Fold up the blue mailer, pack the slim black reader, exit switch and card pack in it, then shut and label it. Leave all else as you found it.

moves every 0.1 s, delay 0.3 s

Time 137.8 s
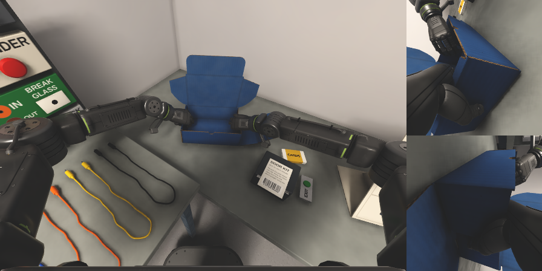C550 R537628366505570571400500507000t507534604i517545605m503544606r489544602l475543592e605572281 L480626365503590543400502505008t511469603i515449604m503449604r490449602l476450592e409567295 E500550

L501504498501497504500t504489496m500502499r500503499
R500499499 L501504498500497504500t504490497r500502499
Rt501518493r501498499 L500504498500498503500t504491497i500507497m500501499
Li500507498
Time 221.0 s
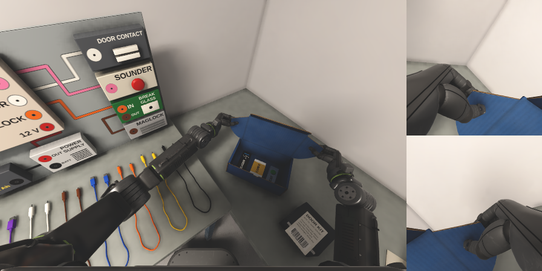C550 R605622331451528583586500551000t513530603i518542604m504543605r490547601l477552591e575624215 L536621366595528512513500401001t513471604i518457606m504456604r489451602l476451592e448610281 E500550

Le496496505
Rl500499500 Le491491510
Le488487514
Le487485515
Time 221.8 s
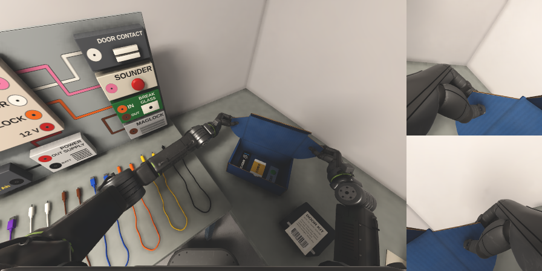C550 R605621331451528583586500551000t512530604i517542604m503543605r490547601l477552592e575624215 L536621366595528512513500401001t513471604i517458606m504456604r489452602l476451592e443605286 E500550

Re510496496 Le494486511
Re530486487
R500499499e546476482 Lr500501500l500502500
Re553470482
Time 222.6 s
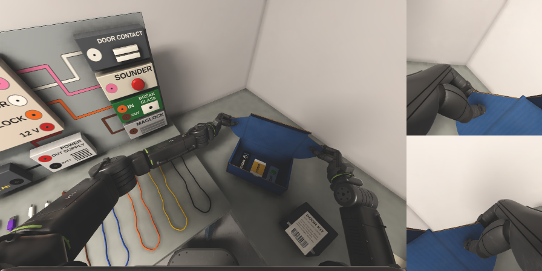C550 R605621331451528583586500551000t512530604i517542604m503543605r490547601l477552592e590616209 L536621366595528512513500401001t513471604i517458606m504457604r489453602l476452592e440598291 E500550

Re529476500
R499499499e526476501
Re524477503
R493500495500503501500e512487498 L499500493500498499500
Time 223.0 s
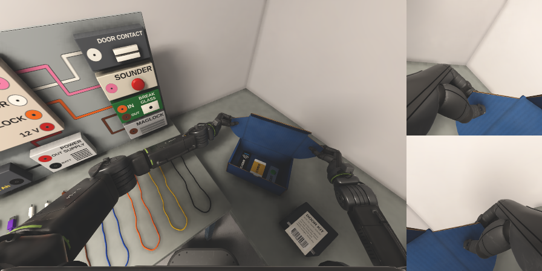C550 R605622331451528583586500551000t512530604i517542604m503543605r490547601l477552592e601607208 L536621366595528512513500401001t513471604i517458605m504457604r489453602l475453592e440598291 E500550

R482500486501509502500e486509488 L498501478500494498500
R474500480502516502500e459529481 L498501468500489497500
R471500481503522502500i500494498m501494497l499499500e441542484 L501501466501483497500i500504498r500501500l501502500
R473500487502524501500e431546494 L504500471501478498500t500489496i500505498m500502499l501503499e519538461
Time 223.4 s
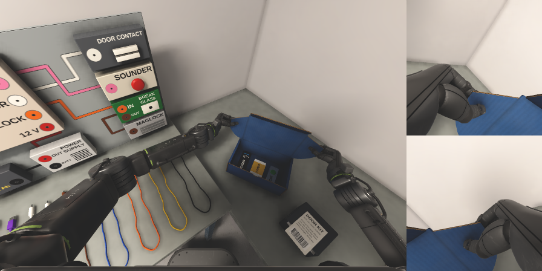C550 R603622329453528584587500549000t513531604i517542604m503543606r490547601l477551592e605603207 L535622365595527514514500401000t513470604i517458605m504457604r489453602l476453592e439600289 E500550

R475500492502525501500t500508497i500493497e426544503 L506500476501475498500
R476501495501525501500e426539510 L509500478500474498500
R474502497500526501500e431532516 L511501478500474499500
R473502498500526501500e441525521 L513502477499474500500t499491497m500503499l500499501e542514476
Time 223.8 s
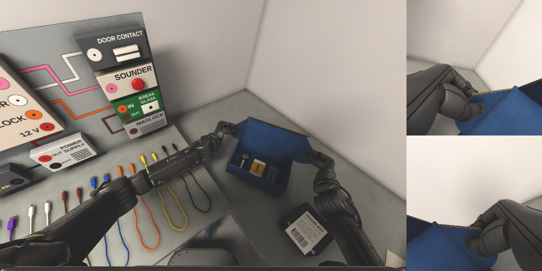C550 R597622325475525593597500526000t513532604i518543605m503543605r490547601l476551592e586615203 L536622356591526533534501406000t513468603i518457606m503456604r489453602l477455591e442612278 E500550

R472503500499526500500l501499500e453519525 L515503477499474500500e541505488
R473504499499522500500e471513523 L514504478499478501500e532498498
R477507496498514500500e491506513 L508506480499485501500e519498499
R481512490497506501500e505499499 L501511480498493502500e505503493
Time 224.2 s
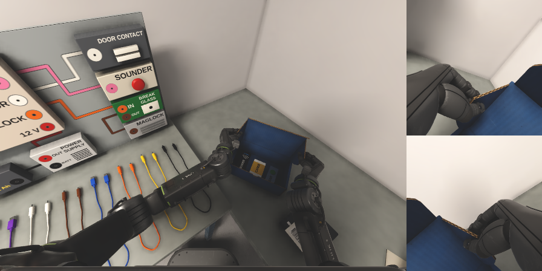C550 R591623324502525597600500498000t513531604i518543605m504543605r490547601l476550592e567624208 L538623351578526557559500419000t513469604i518457606m503457604r489454602l477455592e454618270 E500550

R484520483495500502500e508494485 L493520478497500503500
R486528478494495502500e509491476 L488528476496504504500
R489535476492491502500e512488471 L485534478495508506500
R493533480492490502500 L487532483494509506500
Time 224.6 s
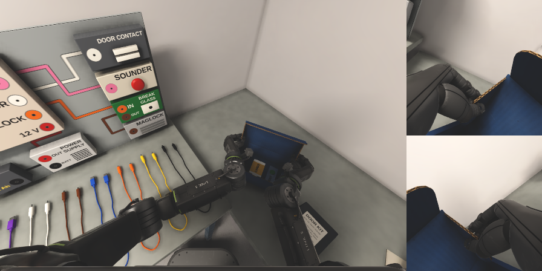C550 R586626321515527595599500485002t512532603i518546606m503546607r490547601l477550592e565625210 L539626345569528567569500428001t512469604i518455606m503456605r489454602l477455592e457618268 E500550

R496524487 L491523490
R498513494496496501500
R498506498497498501500
R498503500t501507498
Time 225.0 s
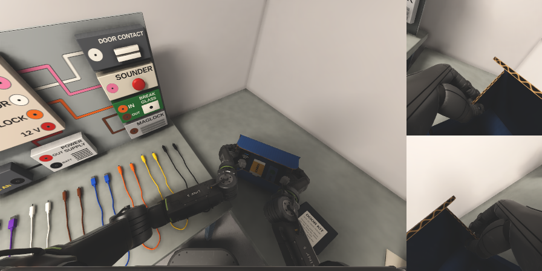C550 R583635314507533594600500492002t512532603i518546606m503545607r490547601l477550592e569622202 L535635339572534560564501423001t511469604i518455606m503457604r489454602l477455592e450621266 E500550

hold
Lt502492498i499507498l500501500
L501500498t501497499i500503499m500501499
Lt500501500i500499500m500499500l500499500
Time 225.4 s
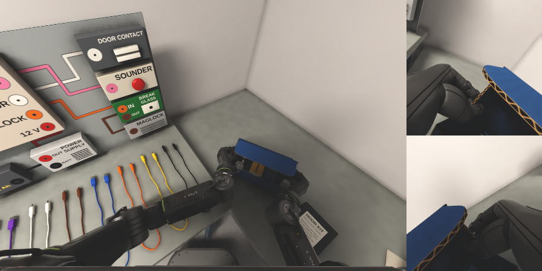C550 R583636314506535593600500493002t512531604i518546605m504545606r490547601l477550592e569621201 L534637339572535559563500423001t511469604i518455606m503457604r489454602l477455592e449621265 E500550

L501500497i500499500m500498500r500498500l500498500
L500500496t500501500i500498501m500498501r500497500l500497500
Rt502508498i498489496m500492496 L496499491t500502499i500497500m500497500r500496500l500497500
L491498484t500505500i500494500m500494500r500495500l500494500
Ri499488495 L481497478500503500500t500511500i500486498m500488500r500491500l500491500
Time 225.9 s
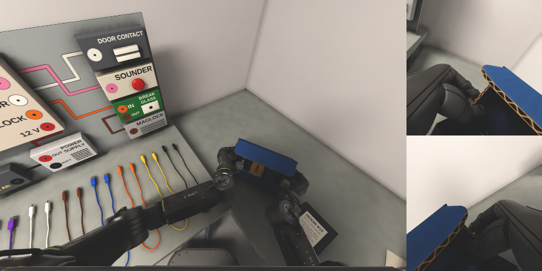C550 R583636314506535593600500493002t512531604i518546605m504545606r490547601l477550592e569621201 L534637338572536559563500422004t511471604i518453607m503455604r489452602l477454592e449621265 E500550

L471496475500506500500t501515501i500481496m500484501r500489500l500485500
L467496487499512501500t501518501i499479495m500485501r500485501l500482500e450495499
L467498503499517502500t501519500i499483498m500481500r500483501l500480500e446485512
L469499517499521503500t500514500i499490501m500485500r500486501
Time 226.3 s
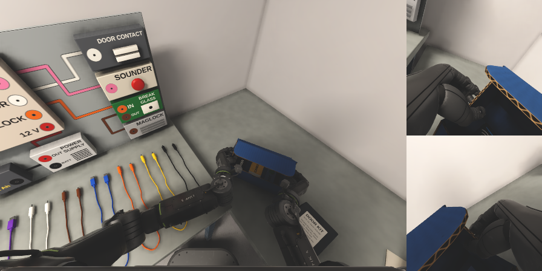C550 R583636314506535593600500493000t513530604i518544605m503543606r490547601l477550592e569621201 L531636334573536558562500421020t511478604i519443606m503446605r489445602l477446592e442622261 E500550

L471499523499523503500t500507500r500490500
L476496524499524504500t500501500i500500502l500498499
L481491524499524504500i500501501l500498499
L488486523499524506500
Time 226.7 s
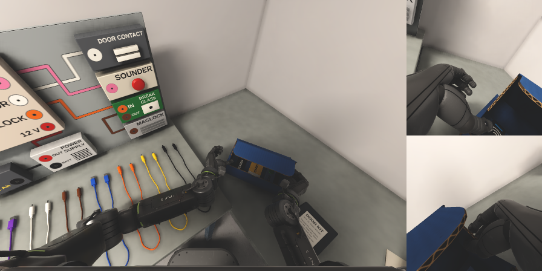C550 R583636314506536593600500494000t513530604i519543605m503542605r490547601l477550592e569621201 L521636334582538543547500412061t512498605i518423604m503426605r489427603l477425591e426617266 E500550

L493482522500524507500l501500500
L497479521500524507500
L499478520501524507500l500501501
L500477519501523508500
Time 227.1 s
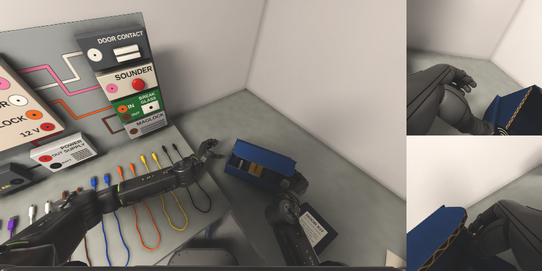C550 R583636314506536593600500494000t513530604i519543605m503542605r490547601l477550592e569621201 L516634341588543520522501402061t512498605i518423605m503424605r489424603l477423591e416605277 E500550

L502475517502523508500l499499500
L507469509503522509500
L513462500505522510500
L519458492507521511500l500499500
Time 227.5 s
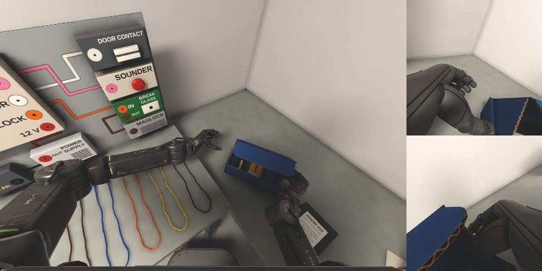C550 R583636314506536593600500493000t513530604i519543605m503542605r490547601l477550592e569621201 L516627346587550498496503400061t512498605i518423605m503424605r489424603l477423591e414586291 E500550

L521457488508521511500
L524458486508521511500
L526461484508520511500
L536472478509518509500
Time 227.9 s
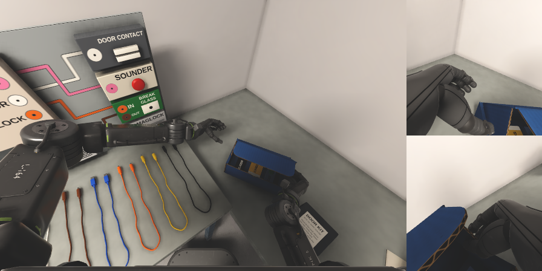C550 R583636314506536593600500493000t513530604i519543605m503542605r490547601l477550592e569621201 L521616346579559481472507404061t512498605i518423605m503424605r489424603l477423591e419563301 E500550

L546485471510517507500
Rt499509497m501496497 L555496465510516506500
L559500463511515505500
L560503462511515505500
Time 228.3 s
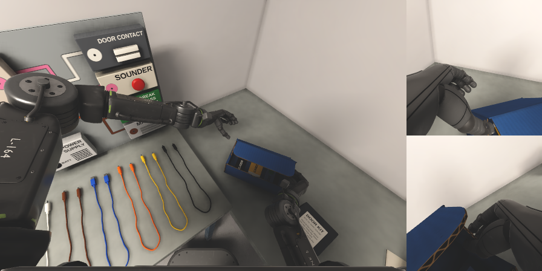C550 R583637314506536593600500493000t513530604i519543605m503542605r490547601l477550592e569621201 L529606340566569471451511413061t512498605i518423605m503424605r489424603l477423591e430545305 E500550

L558507462511515504500
L550520464512515505500
L541533467513514506500
L526531476510510505500
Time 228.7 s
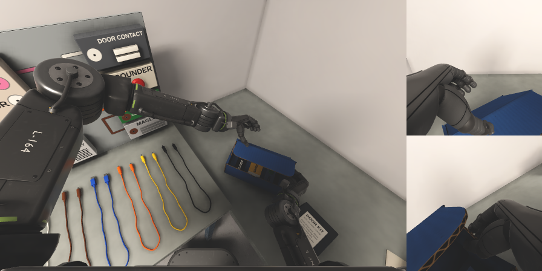C550 R583637314506536593600501493000t513530604i519543605m503542605r490547601l477550592e569621201 L548606329557576469436517425061t512498605i518423605m503424605r489424603l477423591e446543307 E500550

Rm500497499 L514520486506506503500
hold
hold
hold
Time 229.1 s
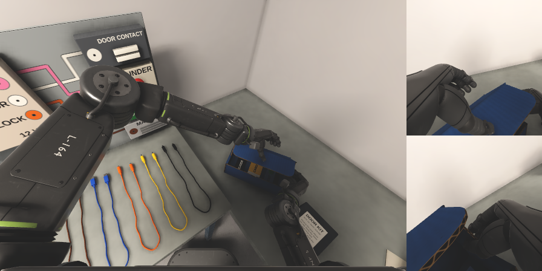C550 R583637314506536593600501494000t513530604i519543605m503542604r490547601l477550592e569621201 L560615320548583472425521437061t512498605i518423605m503424605r489424603l477423591e457548306 E500550

L499500499
Rt500505499i499494498m501498499
Rt500501500i500499500m500499500
R499500498t500499500i500501500m500501500r500501500l500501500 Lt500501500
R498499497t500499500i500502500m499502500r500502500l500502500
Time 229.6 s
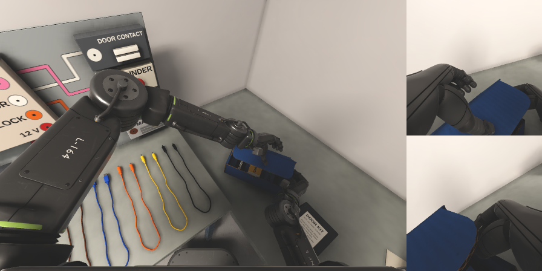C550 R583637314506536593600501494002t513529604i519544605m503542605r490547601l477550592e569621201 L561616319547584472424522438061t513497605i518423605m503424605r489424603l477423591e458549306 E500550

R497499494t500498500m500503500r500503500l500503500 Lt500501499
R493498487t500498500i500503500m500503500r500504500l500504500
R492497477500499500500t500493500i500509500m500511500r500507500l500507500
R493495466500497500500t500494500i499509500m500510500l500505500e506482467
R501496463499492499500t500497500r500504501
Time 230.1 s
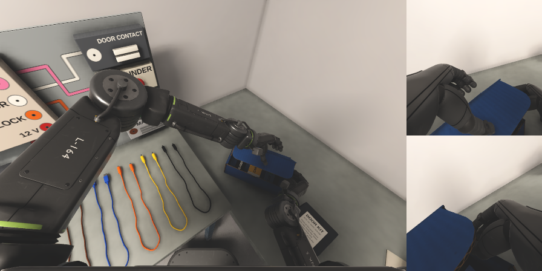C550 R582637312505536593600501494006t513527604i519546605m503545605r490550601l477552592e568621199 L560616319547584472424522438062t513498604i518423605m503424605r489424603l477423591e458549306 E500550

R513497470498486499500t500501500
R524499481498480499500m501501500e544464472 Lt499500501
R530499489497477500500t500501500e545463478
R531499494497476500500e542464485
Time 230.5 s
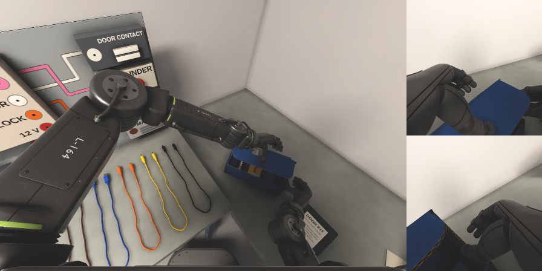C550 R582636302499537593600500501020t513522604i518555605m503555605r490556602l477557592e573613188 L561616319547584472424522438062t513498604i518423605m503424605r489424603l477423591e458549306 E500550

R531497500497476499500e543465494
R530496506497476499500e545468503
R529495512497476498500e547470512
R529495516497476498500e548470519
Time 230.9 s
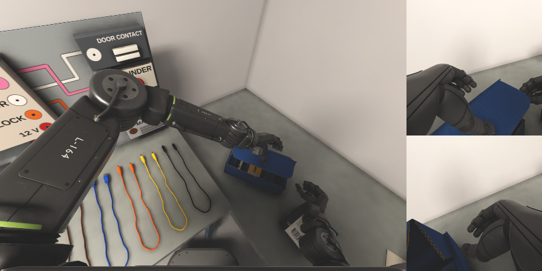C550 R591636299476540588596501526019t513523604i518555605m504555605r490556602l477557592e587602183 L560616319547584472424522438062t513498605i518423605m503424605r489424603l477423591e458548306 E500550

R528494518497476498500e547470525
R528494520497476498500e546469530
R526495522497476497500
R523497526497477496500
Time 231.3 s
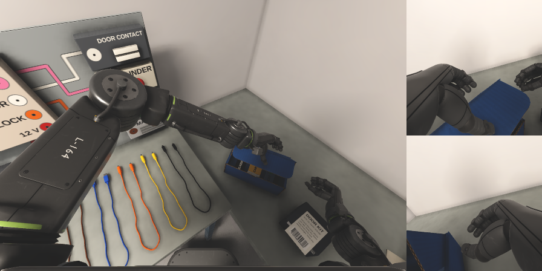C550 R599635304454544577586500551019t513523604i518555605m504555605r490556602l477557592e602592187 L560616319547584472424522438062t513498605i518423605m503424605r489424603l477423591e458549306 E500550

R518500531497477494500
R514503535498477493500 Lt499499499
R512505538498477492500
R511505538498477492500
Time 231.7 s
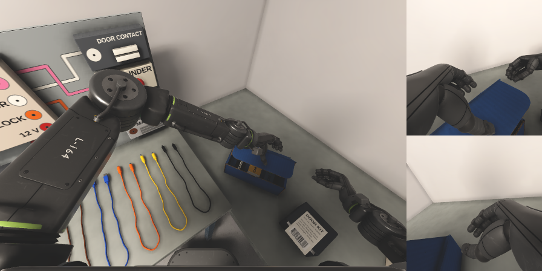C550 R606635311437548561569500572019t513523604i518555605m504555605r490556602l477557592e615584200 L560616319547584472424522438062t513498605i518423605m503424605r489424603l477423591e457549306 E500550

R511505539498477492500
R511505538498477491500
R511505538498478491500
R505506536499478491500
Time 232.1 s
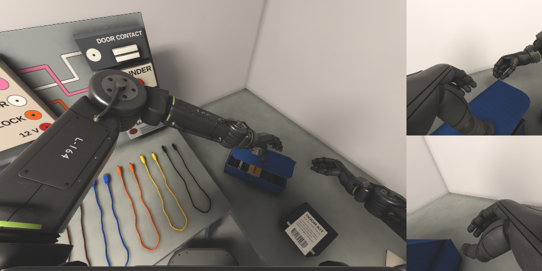C550 R610637323427554542548496588019t513523604i518555605m504555605r490556602l477557592e621583218 L560616319547584472424522438061t513498604i518423605m503424605r489424603l477423591e457549306 E500550

R493509534500478491500 Lt499500501
R480513532501477491500
R472515531502477491500
R470516531502477491500
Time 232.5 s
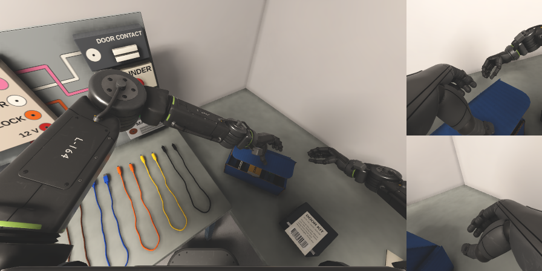C550 R612640334424561523525494597019t513523604i518555605m504555605r490556602l477557592e620586236 L560616319547584472424522438061t513498604i518423605m503424605r489424603l477423591e457549306 E500550

R469516531502477491500
R463515529503478491500
R452512526503481492500
R441511522504484493500
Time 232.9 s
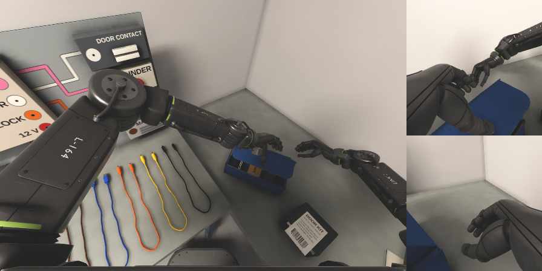C550 R604646343427568505499491600019t513523604i518555605m504555605r490556602l477557592e612592254 L560616319547584472424522438061t513497605i518423605m503424605r489424603l477423591e457548306 E500550

R434510520504486494500 Lt499500499
R435509516504488495500
R443505509
R456501503 Lt499501500
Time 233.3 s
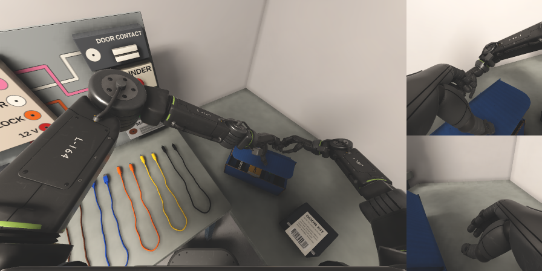C550 R585651351433574493477488597019t513523604i518555605m504555605r490556602l477557592e604595266 L560616318547584472424522438061t513497605i518423605m503424605r489424603l477423591e457548306 E500550

R473500499
hold
hold
hold
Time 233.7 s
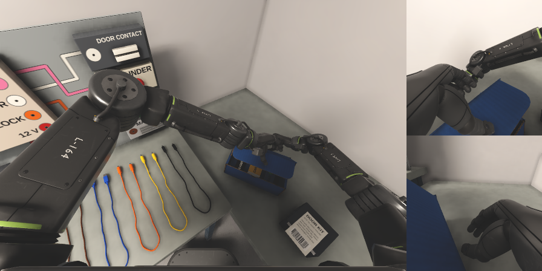C550 R573652353435575490472488595019t513523604i518555605m504555605r490556602l477557592e601597267 L560616318547584472424522438061t513498604i518423605m503424605r489424603l477423591e458549306 E500550

hold
R499498499501499500500 L497506499505496498500
L496513500509491497500
L494518501513488497500
L495520503515487497500
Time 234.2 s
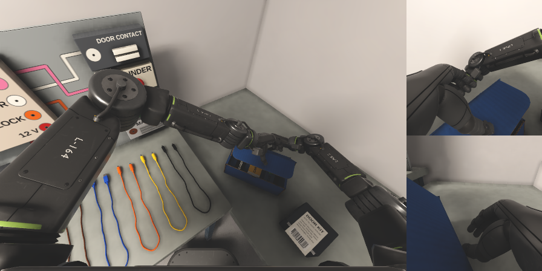C550 R571652353435575491472487595019t513523604i518555605m504555605r490556602l477557592e601597267 L560616318547584472424522438061t512498604i518423605m503424605r489424603l477423591e457549306 E500550

L496520503516488497500
L498520503516488496500
L499518505514489496500
L500517507512490496500
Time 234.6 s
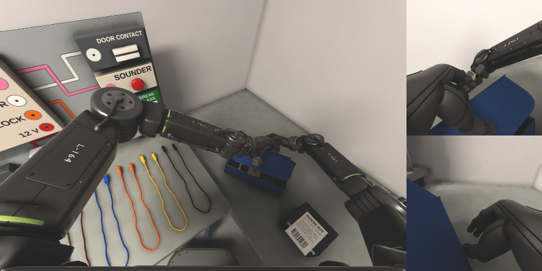C550 R572652353435575491471487595019t513523604i518555605m504555605r490556602l477557592e601597267 L560621319552585489433532434062t514499604i518423605m503424605r489424603l477423591e452563306 E500550

L500516508510492496500t496498500
L500517508508493496500t495497500
L500521505504495499500t495496500
L500524503500498502500t494496500
